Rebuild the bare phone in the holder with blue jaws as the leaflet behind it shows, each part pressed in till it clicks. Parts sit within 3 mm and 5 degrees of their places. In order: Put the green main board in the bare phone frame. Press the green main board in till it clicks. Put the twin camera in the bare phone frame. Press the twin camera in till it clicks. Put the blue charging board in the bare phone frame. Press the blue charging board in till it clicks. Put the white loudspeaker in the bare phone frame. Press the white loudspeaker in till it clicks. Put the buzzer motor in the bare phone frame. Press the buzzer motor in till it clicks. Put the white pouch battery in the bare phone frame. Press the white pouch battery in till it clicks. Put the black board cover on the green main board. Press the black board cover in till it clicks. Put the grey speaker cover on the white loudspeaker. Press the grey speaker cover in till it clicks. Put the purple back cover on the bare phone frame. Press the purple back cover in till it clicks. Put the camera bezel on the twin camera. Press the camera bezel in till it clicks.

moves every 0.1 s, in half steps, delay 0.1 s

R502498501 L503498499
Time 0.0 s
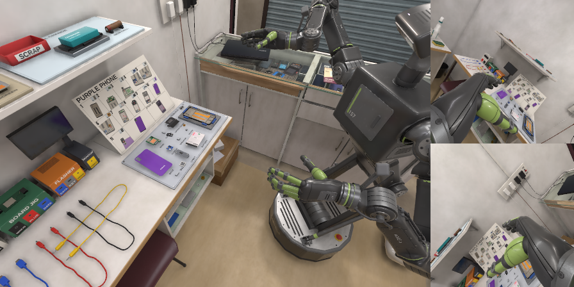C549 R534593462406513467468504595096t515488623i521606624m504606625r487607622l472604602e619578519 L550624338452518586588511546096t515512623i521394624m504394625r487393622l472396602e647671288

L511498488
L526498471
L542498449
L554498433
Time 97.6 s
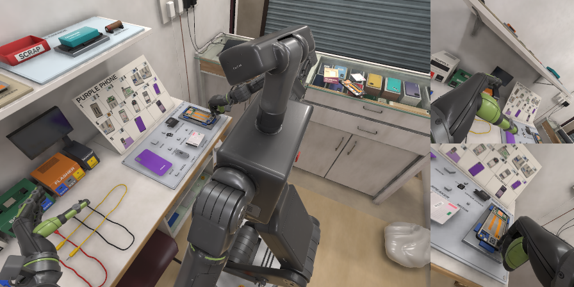C549 R495685461482598510413480546000t521544580i517547624m506543574r490540567l478539560e592612468 L407616310520518596597511478096t515512623i521394624m504394625r487393622l472396602e473666248

hold
R498498504
R499500506
R499500506
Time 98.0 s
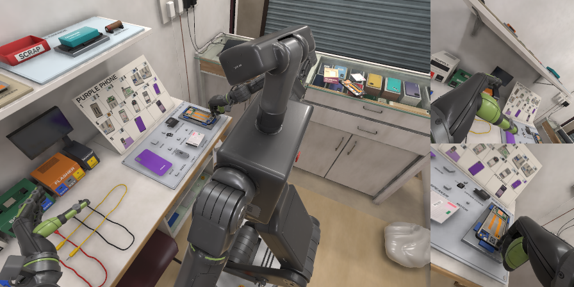C549 R495685462482598510413480546000t521544580i517547624m506543574r490540567l478539560e592613468 L407616310520518596597511478096t515512623i521394624m504394625r487393622l472396602e473666248

hold
hold
R499496502i500502501
R499492502
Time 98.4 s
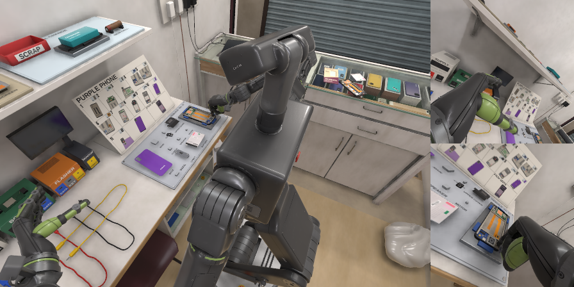C549 R495685463482598510413480546000t521544580i517547624m506543574r490540567l478539560e592613468 L407616310520518596597511478096t515512623i521394624m504394625r487393622l472396602e473666248

R502486501i500502501
R502482501
R504480506i500499500
R504482509
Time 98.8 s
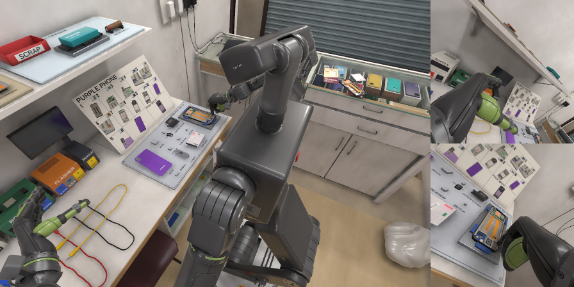C549 R495682463482598510413480546000t521544580i518548625m506543574r490540567l478539560e593611467 L407616310520518596597511478096t515512623i521394624m504394625r487393622l472396602e473666248

R505488507
hold
hold
hold
R499512488
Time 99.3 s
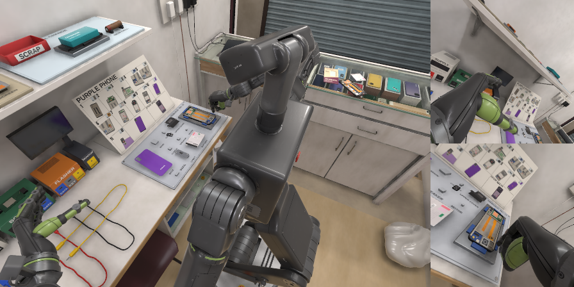C549 R496681464482598510413479545000t521544580i517548624m506543574r490540567l478539560e594609466 L407616310520518596597511478096t515512623i521394624m504394625r487393622l472396602e473666248

R498524479
R497524483
R500516496
R501508503
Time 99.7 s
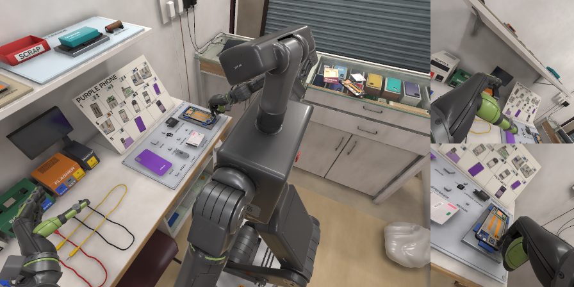C549 R496684461482598510413480546000t521544580i517548624m506543574r490540567l478539560e592612468 L407616310520518596597511478096t515512623i521394624m504394625r487393622l472396602e473666248

R500502504
R500500504
R500500504
R499500506
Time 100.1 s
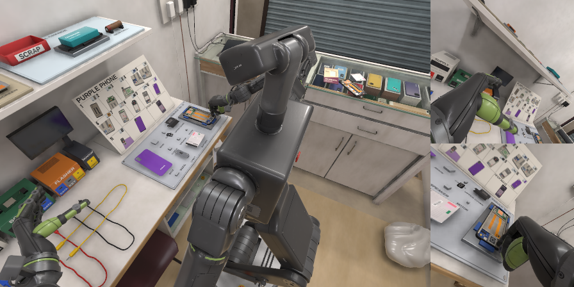C549 R495685462482598510413480545000t521544580i518547624m506543574r490540567l478539560e592613468 L407616310520518596597511478096t515512623i521394624m504394625r487393622l472396602e473666248

hold
hold
R499500502
Ri499501500
hold
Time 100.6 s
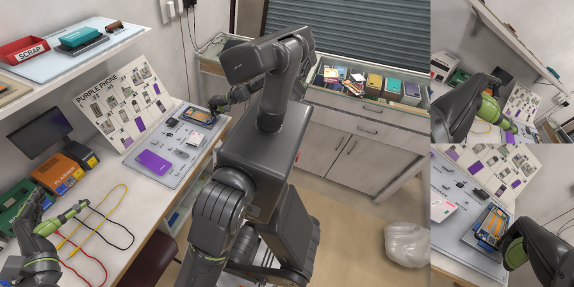C549 R495685463482598510413480546000t521544580i518546624m506543574r490540567l478539560e592613468 L407616310520518596597511478096t515512623i521394624m504394625r487393622l472396602e473666248

Ri499502501
R502496501i499503501
R502492501
R499486502
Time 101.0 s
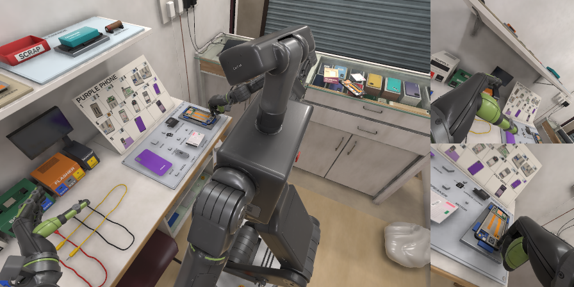C549 R495685462482598509413480546000t521544580i517548624m506543574r490540567l478539560e592612468 L407616310520518596597511478096t515512623i521394624m504394625r487393622l472396602e473666248

R499482502i500499500
R504480506
R506482510i500499500
hold
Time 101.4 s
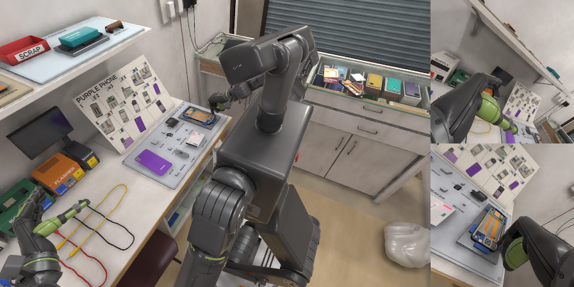C549 R496682464482598510413480546000t521544580i517548625m506543574r490540567l478539560e593611467 L407616310520518596597511478096t515512623i521394624m504394625r487393622l472396602e473666248

R501496503
hold
hold
R487502498
R475508496
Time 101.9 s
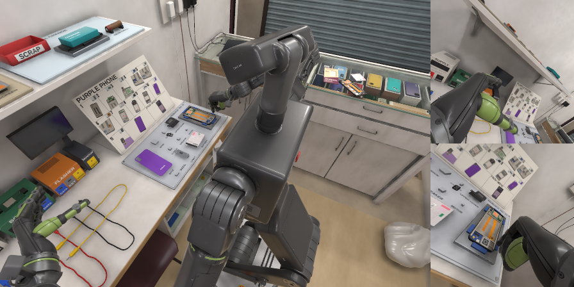C549 R496681464482598510413480546000t521544580i517548625m506543574r490540567l478539560e594610466 L407616310520518596597511478096t515512623i521394624m504394625r487393622l472396602e473666248

R471512494
R478514495
R487512498
R496510498
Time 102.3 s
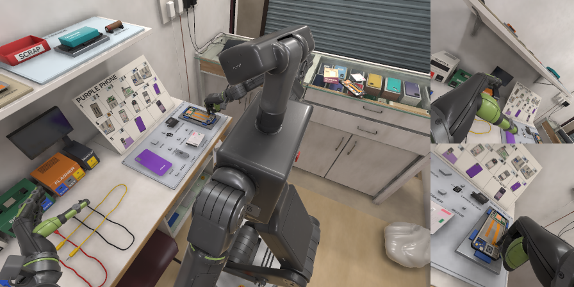C549 R490684463482598510413480545000t521544580i517548625m506543574r490540567l478539560e590615469 L407616310520518596597511478096t515512623i521394624m504394625r487393622l472396602e473666248

R500508500
R502506501
R500502500
R496502498
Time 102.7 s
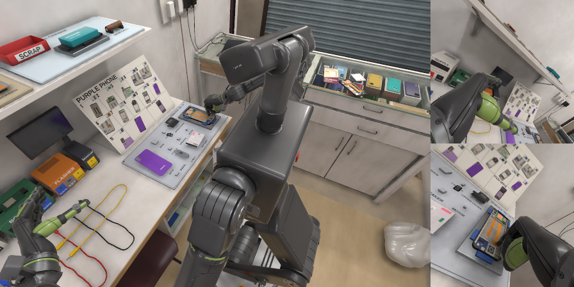C549 R490685463482598510413479545000t521544580i517548625m506543574r490540567l478539560e589617470 L407616310520518596597511478096t515512623i521394624m504394625r487393622l472396602e473666248

R492502498
R487502498
R485502499
R485502499
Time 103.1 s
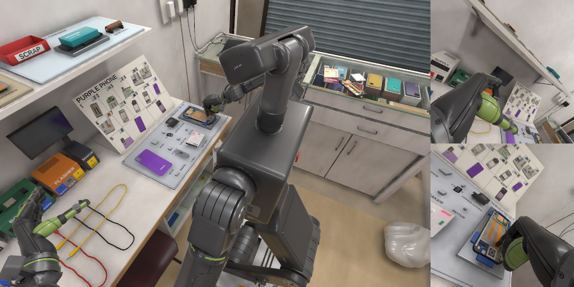C549 R488685463482598510413479545000t521544580i517548624m506543574r490540567l478539560e587618470 L407616310520518596597511478096t515512623i521394624m504394625r487393622l472396602e473666248

R485502499
R485502499
R485502499
R485502499
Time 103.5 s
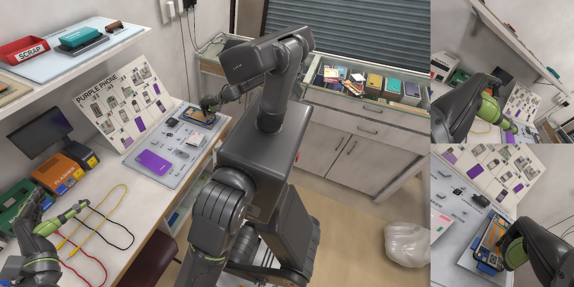C549 R484685463482598510413479545000t521544580i517547624m506543574r490540567l478539560e584621471 L407616310520518596597511478096t515512623i521394624m504394625r487393622l472396602e473666248

R485502499
R485504499i500501500
R489504499
R494502499
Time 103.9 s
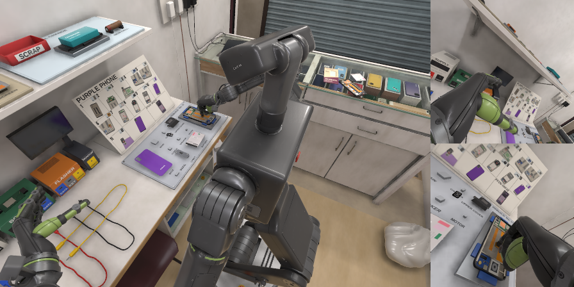C549 R481685463482598510413479545000t521544580i517546624m506543574r490540567l478539560e581624472 L407616310520518596597511478096t515512623i521394624m504394625r487393622l472396602e473666248

R497498501
R500494500
R500490500
R502486501498500499500i500502501
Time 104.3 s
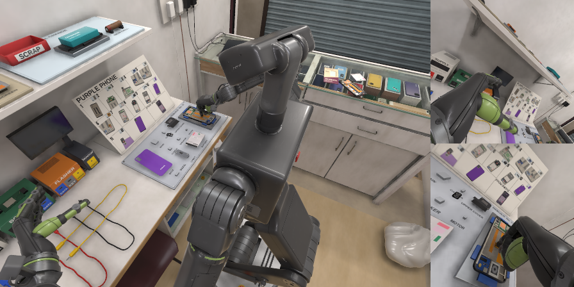C549 R480684462482598510413479545000t521544580i518546624m506543574r490540567l478539560e581625472 L407616310520518596597511478096t515512623i521394624m504394625r487393622l472396602e473666248

R502486505496500491500
R501488507490500484500
R499492506488500480500
R501496507488500480500
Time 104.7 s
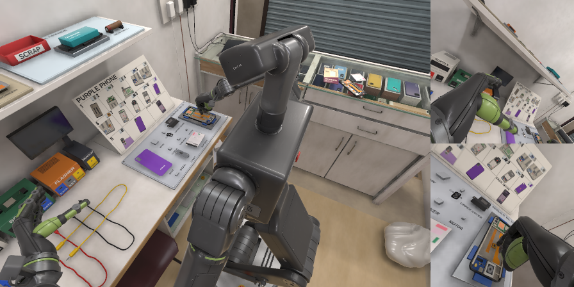C549 R481682463490599505412489546000t521544580i518547624m506543574r490540567l478539560e580624473 L407616310520518596597511478096t515512623i521394624m504394625r487393622l472396602e473666248

R501498503493498487500
hold
R502498501
hold
Ri499501500
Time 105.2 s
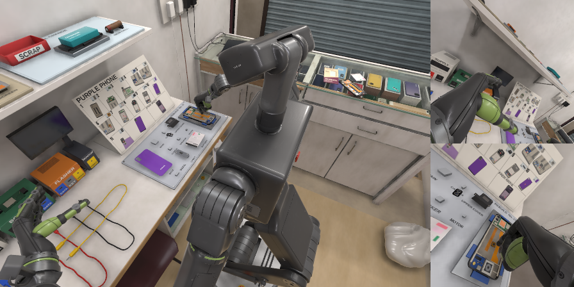C549 R481682464498600501411497546000t521544580i518547624m506543574r490540567l478539560e577625473 L407616310520518596597511478096t515512623i521394624m504394625r487393622l472396602e473666248

Rt500500508i498509502
Rt498492529i497528504
Rt496468542i497546502
Rt495449533i499546499
Rt496455514i500535495l501501500
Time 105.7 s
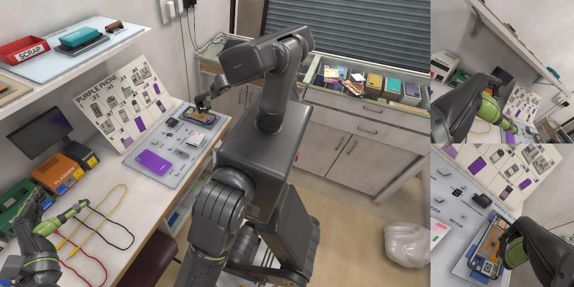C549 R481682464497600501411497546007t519535610i515570629m506543574r490540567l478539560e577625473 L407616310520518596597511478096t515512623i521394624m504394625r487393622l472396602e473666248

Rt498473499
hold
hold
hold
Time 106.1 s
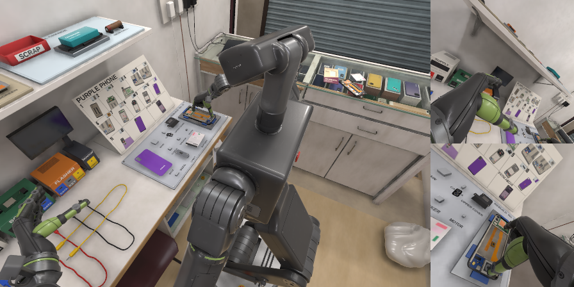C549 R481682464497600501411497546069t515490623i515604624m506543574r490540567l479539560e577625473 L407616310520518596597511478096t515512623i521394624m504394625r487393622l472396602e473666248

hold
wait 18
Rt500508501i500495501
Rt500516500i500488501
Rt500516497i500488501
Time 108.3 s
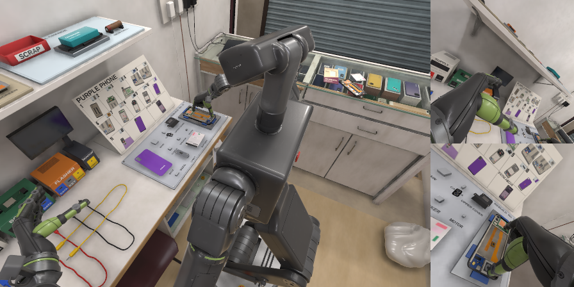C549 R481682464497600501411497546068t515490623i515602625m506543574r490540567l479539560e577625473 L407616310520518596597511478096t515512623i521394624m504394625r487393622l472396602e473666248

Rt500514490i500492498
Rt501513484i500491489
Rt501510487i501489483
Rt501513492i501490485
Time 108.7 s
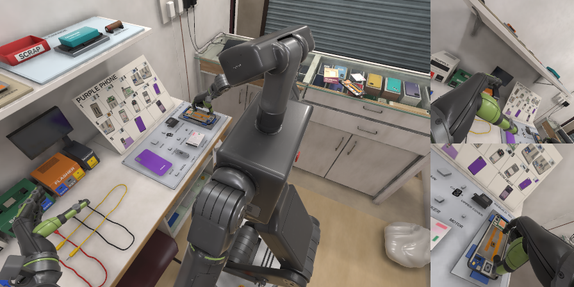C549 R481682464497600501411497546035t516514611i515583619m506543574r490540567l479539560e577625473 L407616310520518596597511478096t515512623i521394624m504394625r487393622l472396602e473666248

Rt501510497i502491492
Rt501512499i501490498
Ri502488500
Ri500495500
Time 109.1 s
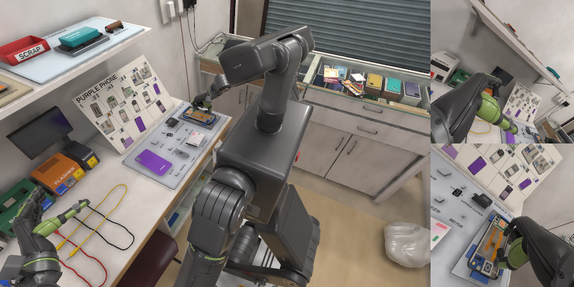C549 R481682464497600501411497546015t517527606i517570608m506543574r490540567l479539560e577625473 L407616310520518596597511478096t515512623i521394624m504394625r487393622l472396602e473666248

Rt500501500i500498500
Rt499494500i500497499m500500499r500500499l500500499
Rt500496500i500497500m500501500
Rt500499499i500498499
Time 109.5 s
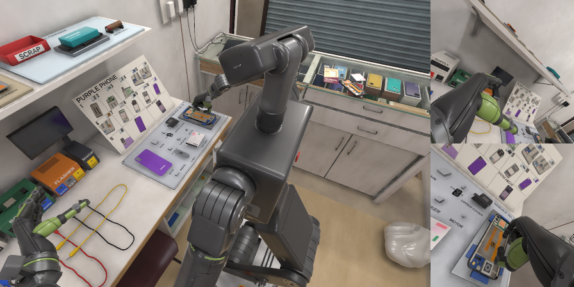C549 R481682464497600501411497546011t517529606i517566608m506543574r490540566l479539560e577625473 L407616310520518596597511478096t515512623i521394624m504394625r487393622l472396602e473666248

Rt501504499i501497499m500500499r500501499l501500499
Rt500501500i500499500m500500501r500501500l501500500
Rt500502500i500497500m500500499
Rt500500501i499500500m500500501r500500501
Rt500503499i500498499m500500499r500500499
Rt500501500i500501500m500500501r500499500
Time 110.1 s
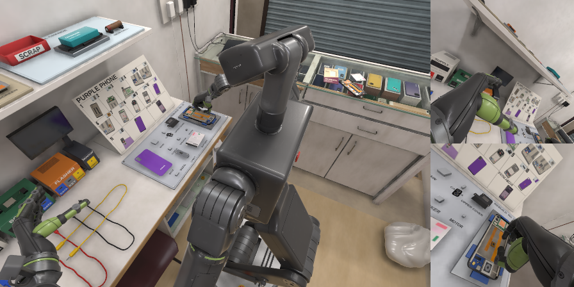C549 R481682464497600501411497546008t517530606i518562607m506543573r490540566l479539559e577625473 L407616310520518596597511478096t515512623i521394624m504394625r487393622l472396602e473666248

hold
Rr500500501
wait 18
R500504496500496500500
R498510495500490500500
R498514495500488500500
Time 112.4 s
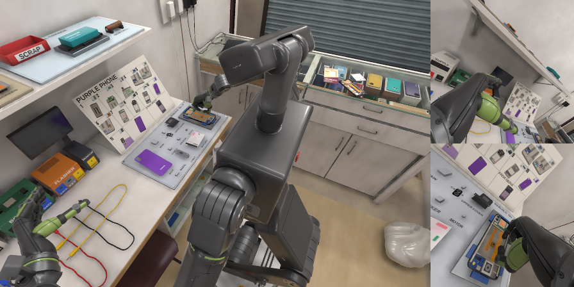C549 R481682464497600501411497545008t517530606i518563608m506543574r490540566l479539559e577625473 L407616310520518596597511478096t515512623i521394624m504394625r487393622l472396602e473666248

R498514495500488500500
R499516493500490500500
R498518495501492498500
R499520497500494500500
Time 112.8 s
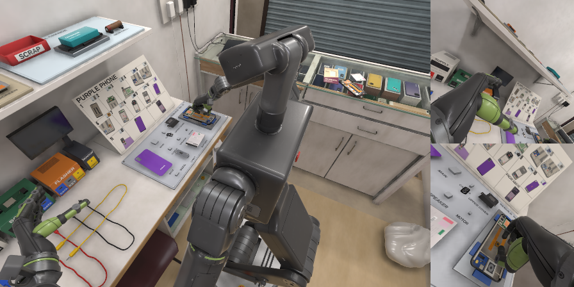C549 R480686463498600501407497537008t517530606i518563608m506543574r490540566l479539559e577626473 L407616310520518596597511478096t515512623i521394624m504394625r487393622l472396602e473666248

R501520498
R501512498500500500500
R500504500
hold
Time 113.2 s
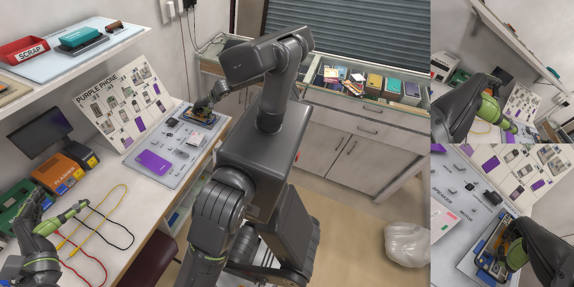C549 R480690462498600501406498535008t517530606i518563608m506543574r490540566l479539559e576627473 L407616310520518596597511478096t515512623i521394624m504394625r487393622l472396602e473666248

hold
Rt500504500i500496500
Rt500505500
Ri500495500
Ri500495500
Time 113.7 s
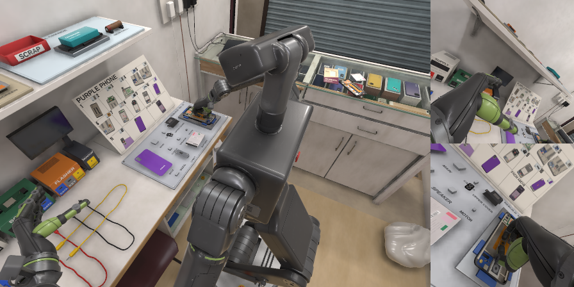C549 R480690462498600501406498535006t517532606i518562608m506543574r490540566l479539559e576627473 L407616310520518596597511478096t515512623i521394624m504394625r487393622l472396602e473666248

Ri501495500
Rt500498500i500499500
Rt501501498i501498498m500500498r500500498l500500499
Ri500499498m500500497r500500497l500500497
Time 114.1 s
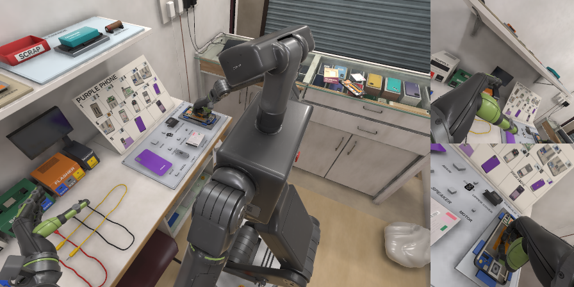C549 R480690462498600501406498535002t517534606i519557608m506543574r490540566l479539559e576627473 L407616310520518596597511478096t515512623i521394624m504394625r487393622l472396602e473666248

Rt501503499i500497499m500500497r500500497
Rm500500497r500500497l500500498
Rm500500497r500500497l500500498
Rm500500497l500501498
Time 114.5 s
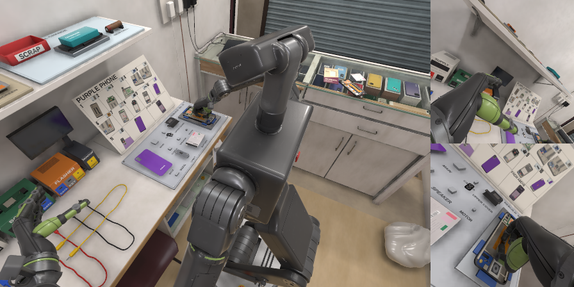C549 R480690462498600501406498535001t518534606i518557608m506543570r490540563l479539556e576627473 L407616310520518596597511478096t515512623i521394624m504394625r487393622l472396602e473666248

hold
Rm500501498r500501498l500501498
hold
R503496499
R503492499
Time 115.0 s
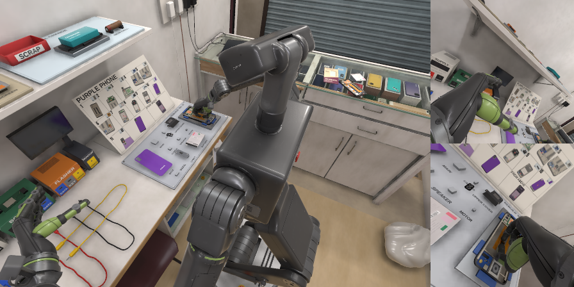C549 R480690462498600501406498535002t518534606i518557608m506544567r490541559l478541553e576627473 L407616310520518596597511478096t515512623i521394624m504394625r487393622l472396602e473666248

R500486500
R500480500
R500478500
R500478500
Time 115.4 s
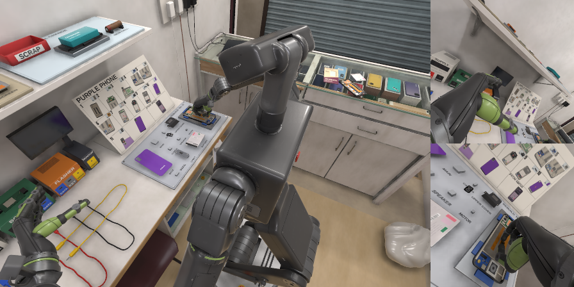C549 R480687462498600501406498535002t518534606i518557608m506544567r490541559l478541553e577626473 L407616310520518596597511478096t515512623i521394624m504394625r487393622l472396602e473666248

R500484500
hold
hold
hold
R517494502500504500500
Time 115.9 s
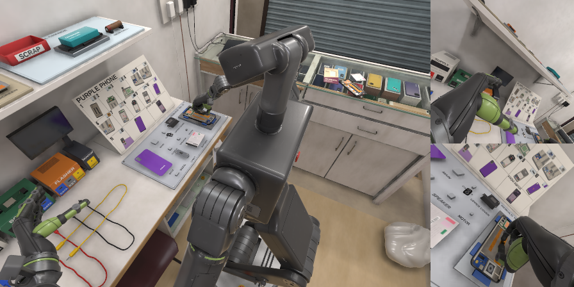C549 R480685462498600501406498535002t518534606i518557608m506544567r490541559l478541553e577625473 L407616310520518596597511478096t515512623i521394624m504394625r487393622l472396602e473666248

R536490505500508500500
R549490505500512500500
R554494505499514502500
R546500506499512502500
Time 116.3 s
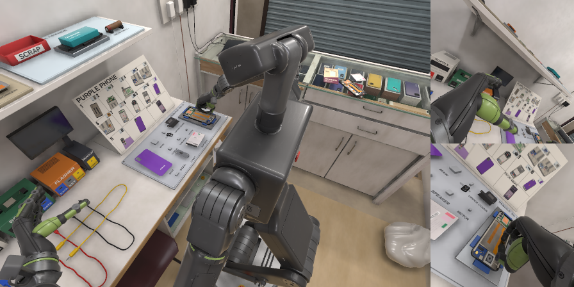C549 R485684463498600501408498539002t518534606i518557608m506544567r490541559l478541553e582621472 L407616310520518596597511478096t515512623i521394624m504394625r487393622l472396602e473666248

R534504504500508500500
R519504503
R506502501498502499500
hold
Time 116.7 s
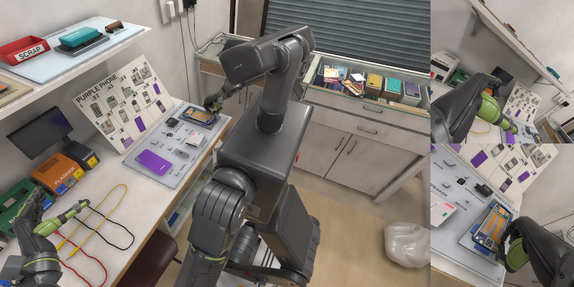C549 R494684464498600501411497546002t518534606i518557608m506544567r490541559l478541553e588616470 L407616310520518596597511478096t515512623i521394624m504394625r487393622l472396602e473666248

hold
R496508498503502499500
R496520495503504499500
R496522494
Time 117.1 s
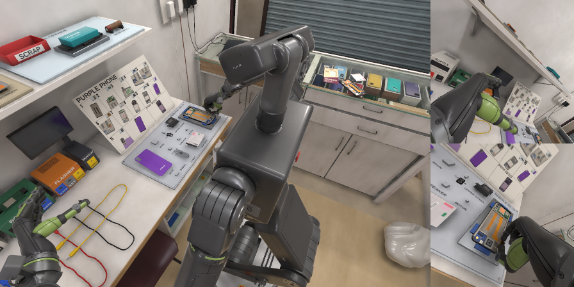C549 R493685464498600501412498547002t518534606i518557608m506544567r490541559l478541553e588617470 L407616310520518596597511478096t515512623i521394624m504394625r487393622l472396602e473666248

R499516497
R500508500
hold
hold
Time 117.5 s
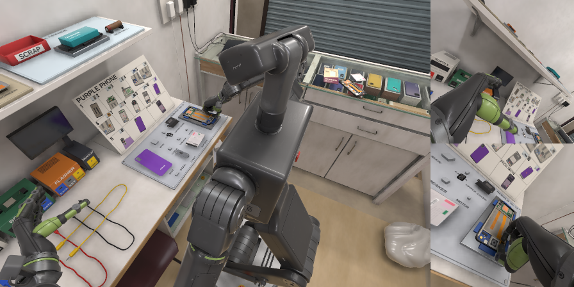C549 R493689463498600501412498548002t518534606i518557608m506544567r490541559l478541553e586619471 L407616310520518596597511478096t515512623i521394624m504394625r487393622l472396602e473666248

Rt499502499i500498499r500501500
Rt500501500i500499500
Rt500499500i500501500r500499500
Rt501496500i500503500r500499500
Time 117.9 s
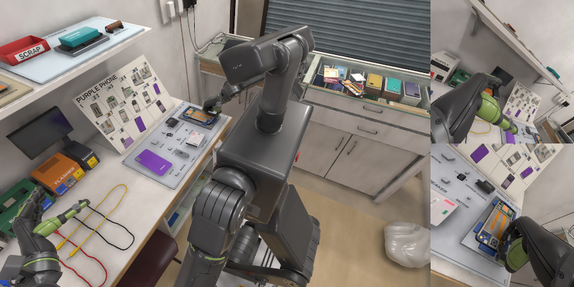C549 R493689463498600501412498548002t517534606i518557608m506544567r490541559l478541553e586619471 L407616310520518596597511478096t515512623i521394624m504394625r487393622l472396602e473666248

hold
Rt500499500i499504500m500499503r500500502l500499502
Rm500499505r500499503l500499504
Rm500500505r500498503
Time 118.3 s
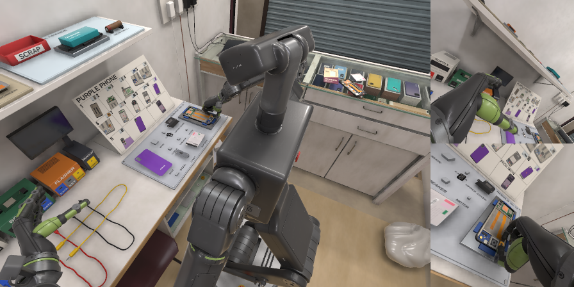C549 R493689463498600501412498548007t518531606i518561608m506544568r490540560l478540554e586619471 L407616310520518596597511478096t515512623i521394624m504394625r487393622l472396602e473666248

Rm500499503r500500502l501499504
R501494498m500500502r500500502
R501486498m500500502
R500476500r500500502l500500501
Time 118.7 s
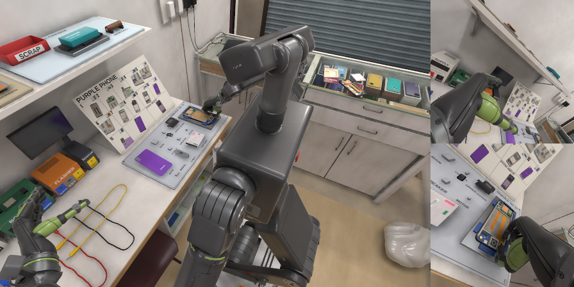C549 R493688463498600501412498548006t518532606i518563608m506543572r490539564l479539559e586619471 L407616310520518596597511478096t515512623i521394624m504394625r487393622l472396602e473666248

R500472500
R500472500
R502474501m500500501r500501501
R502484501
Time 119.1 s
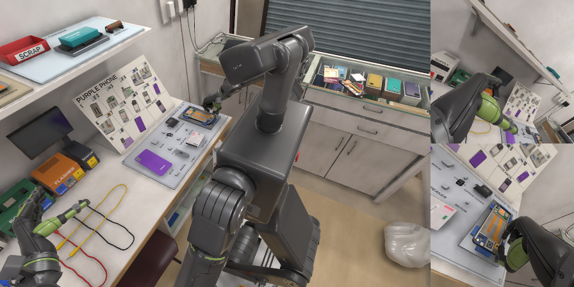C549 R493682463498600502412498548006t518532606i518563608m506543574r491539565l479539560e587617470 L407616310520518596597511478096t515512623i521394624m504394625r487393622l472396602e473666248

R501494498
hold
hold
hold
Rt512506503i500505503m500502504r500500501
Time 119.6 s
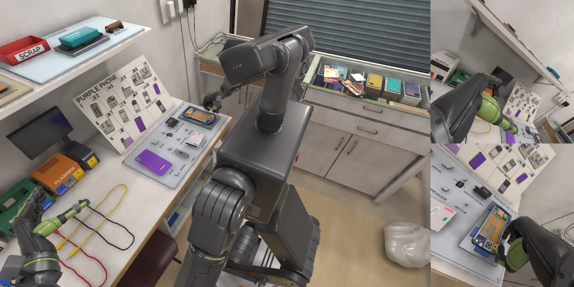C549 R493681463498600502412498548006t518532606i518563608m506543574r491540566l479539560e588617470 L407616310520518596597511478096t515512623i521394624m504394625r487393622l472396602e473666248

Rt534522500i497536510m498511532r499500517l500499504
Rt544539489i504565500m496554551r496527548l497507529
Rt534551475i508564488m498598527r493579546l487543544
Rt507551467i508538483m500595492r493597514l477575524
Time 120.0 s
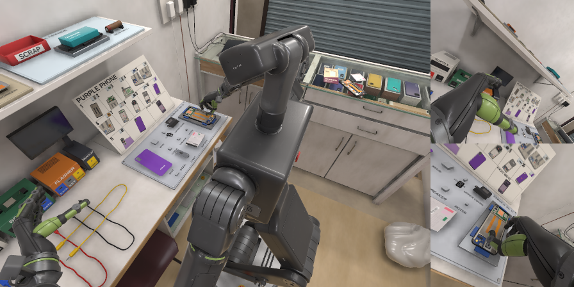C549 R493681463498600502412498548020t559560603i518614616m503575622r488551604l480541580e587617470 L407616310520518596597511478096t515512623i521394624m504394625r487393622l472396602e473666248

Rt488537475i506514490r496574483l484570498
Rt491516488i503506494m501511492r500522488l495532489
Rt496501500i499494507m500492507r500503497l500510492
Rt499484511i492464524m499455521r501474514l501495503
